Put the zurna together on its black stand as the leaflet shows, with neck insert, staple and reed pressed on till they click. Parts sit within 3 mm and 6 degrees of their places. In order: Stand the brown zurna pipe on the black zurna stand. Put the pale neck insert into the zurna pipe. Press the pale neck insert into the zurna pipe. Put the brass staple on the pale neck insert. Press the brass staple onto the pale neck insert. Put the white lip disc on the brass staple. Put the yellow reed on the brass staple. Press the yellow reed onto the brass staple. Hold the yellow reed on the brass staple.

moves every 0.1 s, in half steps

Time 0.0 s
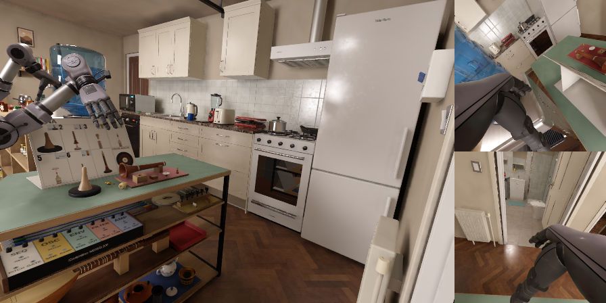C511 R403521445536590525556500417096t515488623i526605624m505606625r484606622l460602603e322534423 L287509531500600500436500423096t515512623i526395624m505394625r484394622l460398603e215519517

hold
B500497500
B499490500
B498480499
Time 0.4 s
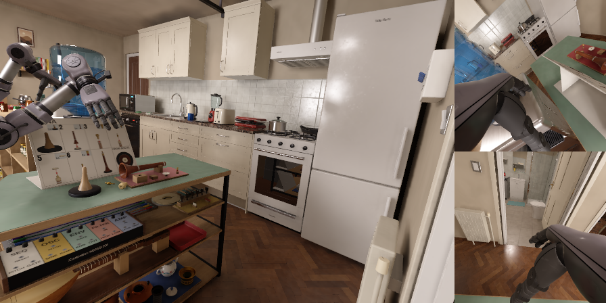C511 R404521443536590525556500417096t515488623i526605624m505606625r484606622l460602603e323534422 L288509530500600500436500423096t515512623i526395624m505394625r484394622l460398603e216519516

B496470499
B495460498
B494451498
B493444498
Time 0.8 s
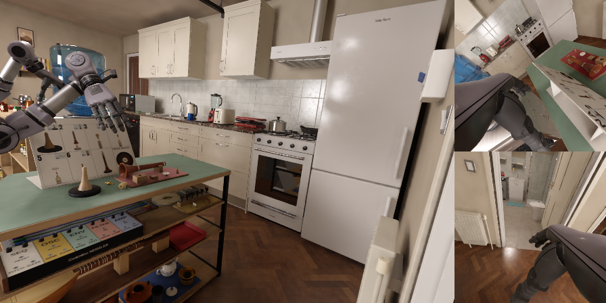C511 R416521430536590524556500417096t515488623i526605624m505606625r484606622l460602603e334534410 L301509517500600500436500423096t515512623i526395624m505394625r484394622l460398603e227519505

B493439498
B492434497
B491429497
B491428497
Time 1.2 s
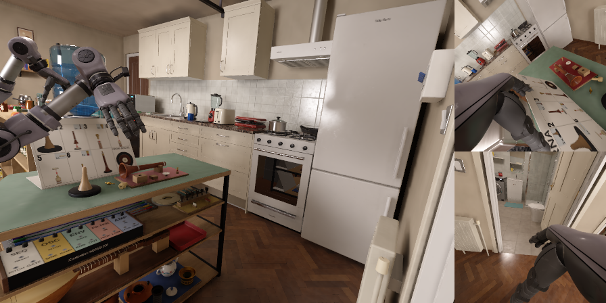C511 R436520408536590524555500417096t515488623i526605624m505606625r484606622l460602603e352534390 L321509496500600500435500424096t515512623i526395624m505394625r484394622l460398603e246519485

B492428497
B492430497
B492433497
B492437498
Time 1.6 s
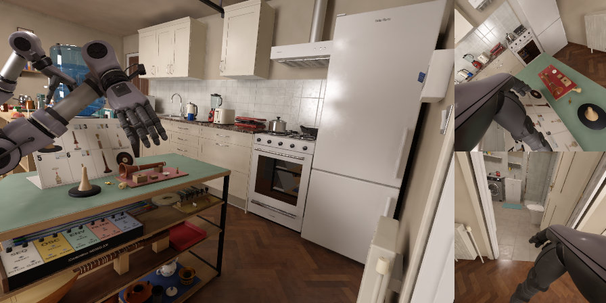C511 R456520386536590524554500416096t515488623i526605624m505606625r484606622l460602603e373534368 L342509475500600500435500424096t515512623i526395624m505394625r484394622l460398603e267519464

B493443498
B494449498
B495458498
B496467498
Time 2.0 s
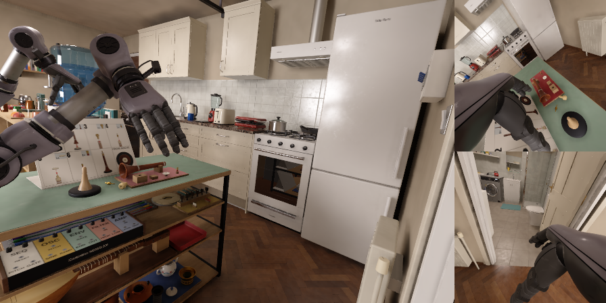C511 R470520370537590524554500416096t515488623i526605624m505606625r484606622l460602603e387534352 L356509460500600500434500425096t515512623i526395624m505394625r484394622l460398603e282519449

B497476499
B498486500
B502492498
B510489489
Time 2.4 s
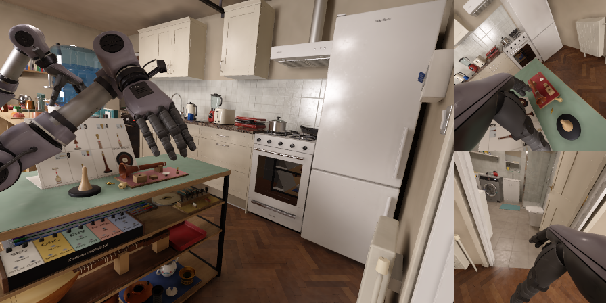C511 R473521366536590524554500416096t515488623i526605624m505606625r484606622l460602603e392534346 L360509456500600500434500425096t515512623i526395624m505394625r484394622l460398603e287519444

B519479479
B525470474
B524471475
B514482485
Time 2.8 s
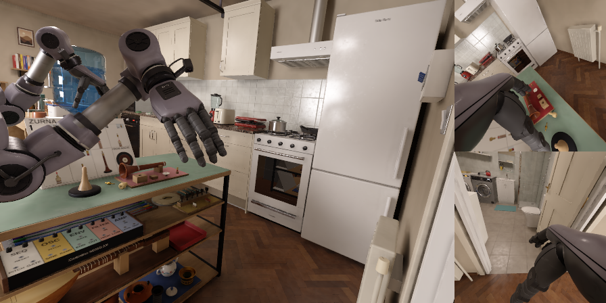C511 R490520356538590521548500412096t515488623i526605624m505606625r484606622l460602603e405534343 L383509454501600500429500430096t515512623i526395624m505394625r484394622l460398603e307519446

B508494490
B513501483
B527503466
B541502449
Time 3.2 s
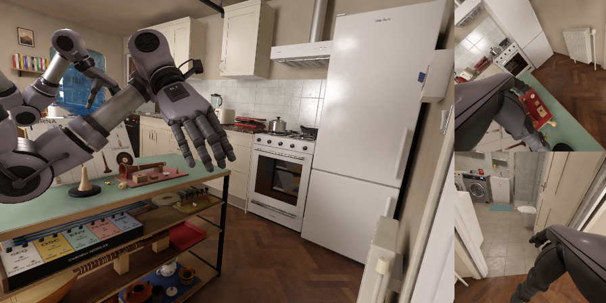C511 R495521352539590519542500409096t515488623i526605624m505606625r484606622l460602603e411534343 L395509456500600500424500435096t515512623i526395624m505394625r484394622l460398603e318519452

B551500437
B556500430
B557500429
B553500435
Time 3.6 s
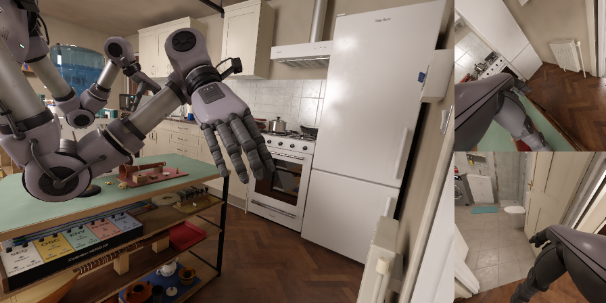C511 R511520340542590511523501403096t515488623i526605624m505606625r484606622l460602603e426534347 L433509461500600500413500451096t515512623i526395624m505394625r484394622l460398603e355519471

B544500445
B532500460
B518500477
B507501490
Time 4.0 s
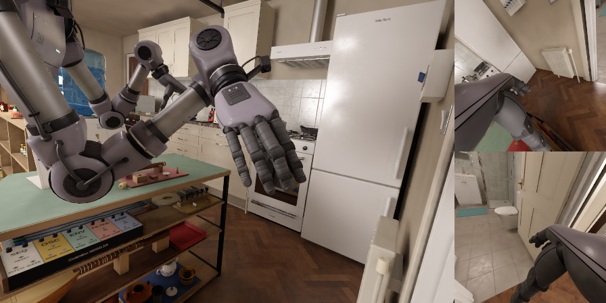C511 R518520331543590506513501401096t515488623i526605624m505606625r484606622l460602603e436534347 L454509460500600500408500460096t515512623i526395624m505394625r484394622l460398603e382519480

B504506488
B510512477
B519519462
B526524449
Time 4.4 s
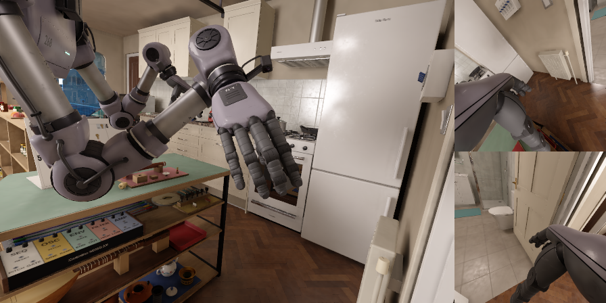C511 R517520328544590503506500400096t515488623i526605624m505606625r484606622l460602603e436534350 L462509462500600500406500467096t515512623i526395624m505394625r484394622l460398603e390519485

B531529438
B536533429
B538535425
B541537419
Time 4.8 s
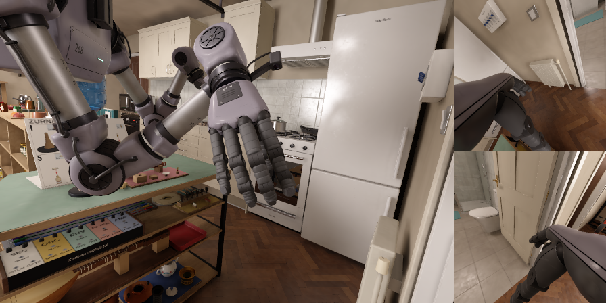C511 R515521320543590494485501401096t515488623i526605624m505606625r484606622l460602603e440534357 L488509462500600500401500486096t515512623i526395624m505394625r484394622l460398603e420519498

B542537418
B541536420
B537534427
B534532430
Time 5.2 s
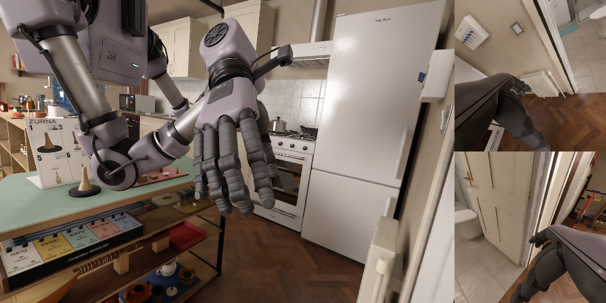C511 R511520311541590485464501407096t515488623i526605624m505606625r484606622l460602603e446534364 L516509456500600500400500509096t515512623i526395624m505394625r484394622l460398603e459519506

B530527440
B525523450
B518517464
B511511477
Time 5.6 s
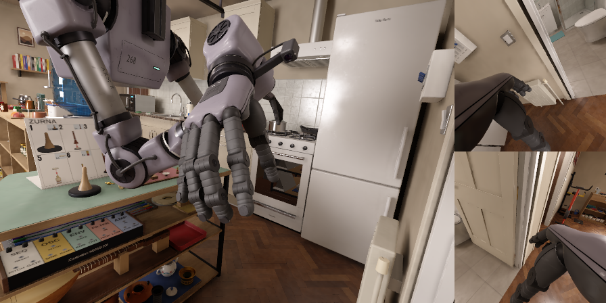C511 R507520307539590479452501412096t515488623i526605624m505606625r484606622l460602603e451534368 L532509449500600500402500522096t515512623i526395624m505394625r484394622l460398603e485519507

B504505489
B501505492
B500511485
B502519472
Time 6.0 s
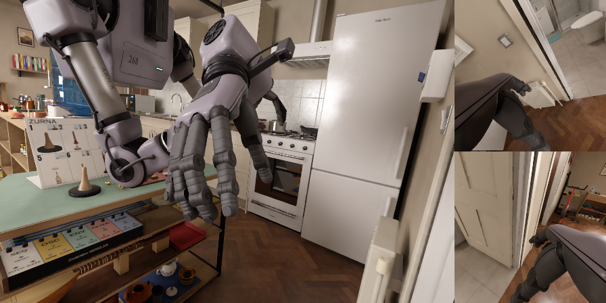C511 R504520307537590478448500414096t515488623i526605624m505606625r484606622l460602603e451534370 L534509448500600500403500526096t515512623i526395624m505394625r484394622l460398603e490519507

B503528460
B504535450
B505542440
B506547432
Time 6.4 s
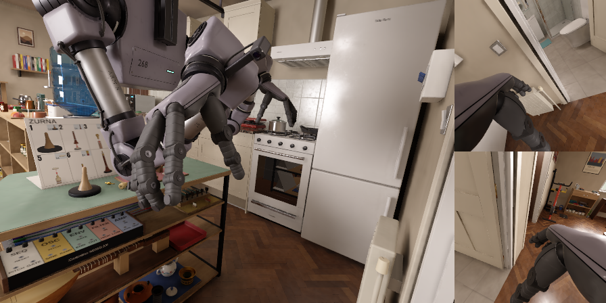C511 R492521309534590473436501423096t515488623i526605624m505606625r484606622l460602603e449534379 L543509445500600500408500540096t515512623i526395624m505394625r484394622l460398603e506519510

B507552425
B507555420
B507556419
B508558416
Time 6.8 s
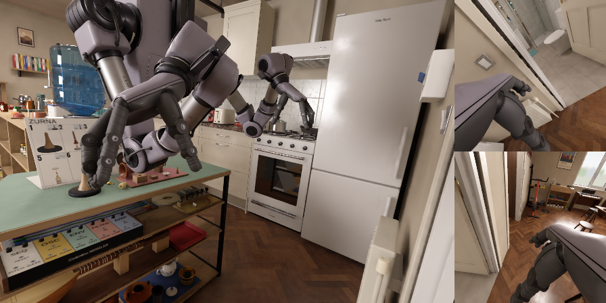C511 R475521317527590466420501439096t515488623i526605624m505606625r484606622l460602603e448534394 L555509438500600500420500560096t515512623i526395624m505394625r484394622l460398603e533519509

B508556419
B507553422
B507551425
B506546432
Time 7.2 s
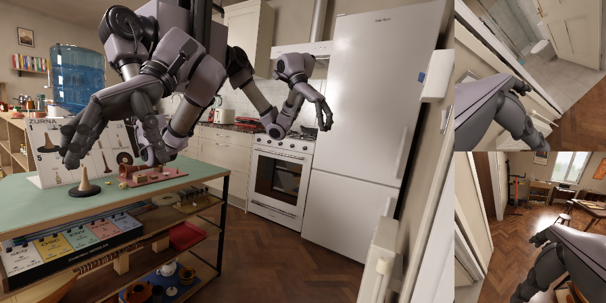C511 R460521328519590461409501458096t515488623i526605624m505606625r484606622l460602603e451534410 L565509428500600500435500576096t515512623i526395624m505394625r484394622l460398603e560519503

B505542439
B504535449
B503528459
B502520471
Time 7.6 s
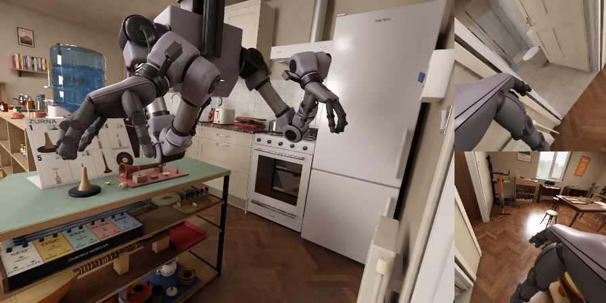C511 R453521337513590458404501471096t515488623i526605624m505606625r484606622l460602603e455534419 L570509421500600500446500584096t515512623i526395624m505394625r484394622l460398603e577519495

B501512483
B500505492
B497504493
B494508485
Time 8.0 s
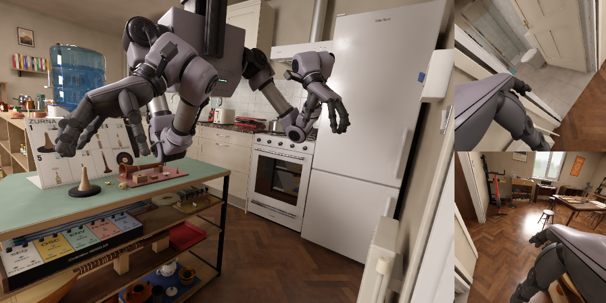C511 R450520339511590458403500475096t515488623i526605624m505606625r484606622l460602603e456534422 L570509419500600500448500586096t515512623i526395624m505394625r484394622l460398603e581519493

B491515474
B488522463
B485527455
B482532445
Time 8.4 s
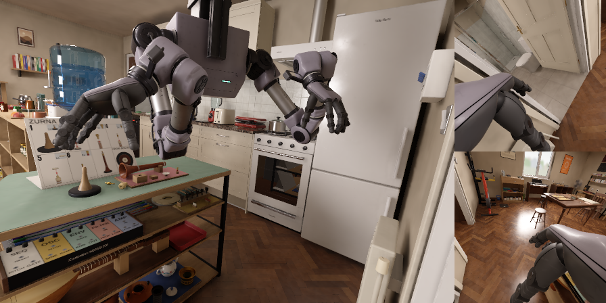C511 R441520351507590457401500485096t515488623i526605624m505606625r484606622l460602603e456534431 L569509418500600500458500591096t515512623i526395624m505394625r484394622l460398603e586519490

B480536438
B479540433
B477544427
B476547421
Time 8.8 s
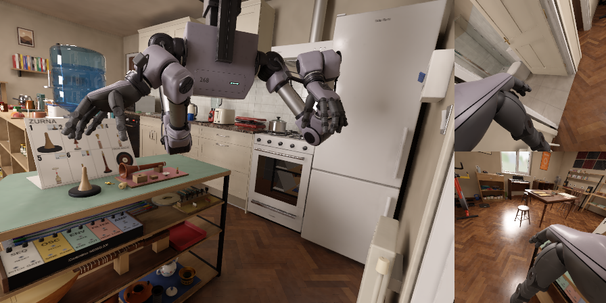C511 R427521375499590456400501505096t515488623i526605624m505606625r484606622l460602603e457534450 L566509416500600500477500597096t515512623i526395624m505394625r484394622l460398603e596519483

B475548418
B474551414
B473552413
B474551414
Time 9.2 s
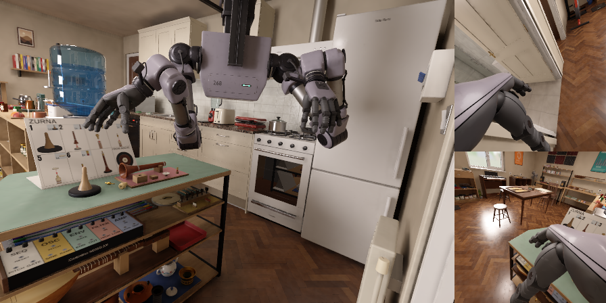C511 R417521408488590458404501529096t515488623i526605624m505606625r484606622l460602603e464534473 L561509414500600500501500600096t515512623i526395624m505394625r484394622l460398603e607519472

B474550414
B475549417
B476546421
B477543427
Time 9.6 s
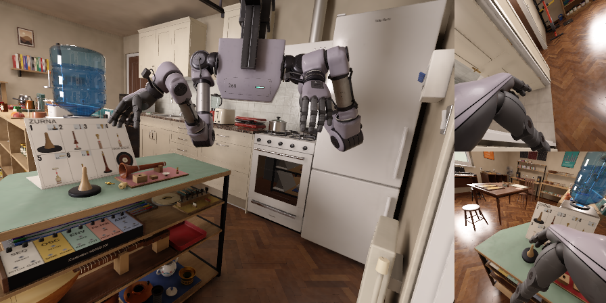C511 R415521441479590462414501550096t515488623i526605624m505606625r484606622l460602603e476534494 L556509413500600500524500597096t515512623i526395624m505394625r484394622l460398603e614519459

B479539433
B480536439
B483532445
B485526454
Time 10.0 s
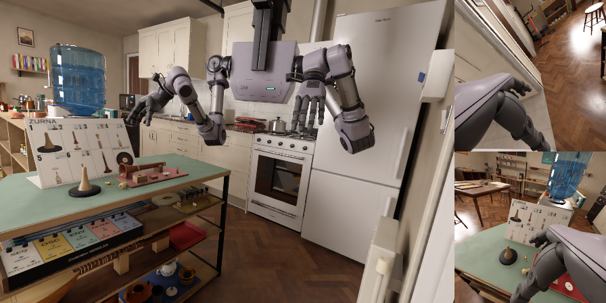C511 R418521465473590466423501564096t515488623i526605624m505606625r484606622l460602603e488534507 L553509413500600500540500592096t515512623i526395624m505394625r484394622l460398603e618519448

B488521463
B491516473
B494510483
hold
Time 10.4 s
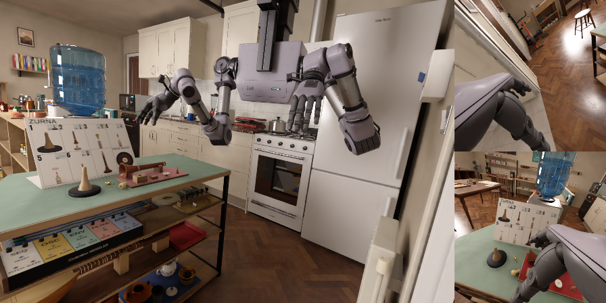C511 R421521474470590468428501570096t515488623i526605624m505606625r484606622l460602603e494534512 L552509413500600500547500588096t515512623i526395624m505394625r484394622l460398603e619519442

hold
hold
hold
hold
hold
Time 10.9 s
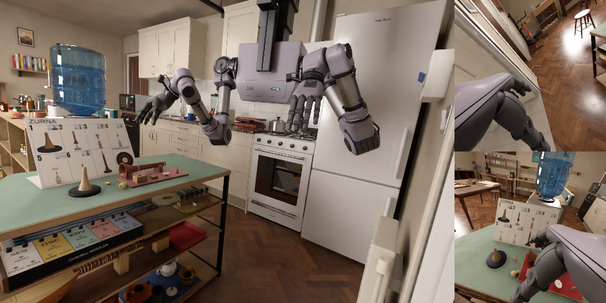C511 R420521474470590468428500569096t515488623i526605624m505606625r484606622l460602603e494534512 L551509413500600500547500589096t515512623i526395624m505394625r484394622l460398603e619519442

R496510511502500502500t500503501i500497501m500497500r500497500l501498501
R492524524503500506500t500507501i499493501m500493500r501493500l501495503
R485546547506500511500t500510501i499491501m500490500r501491500l501493503
R482564566506500515500t500510500i499490500m500489500r501490500l501494503
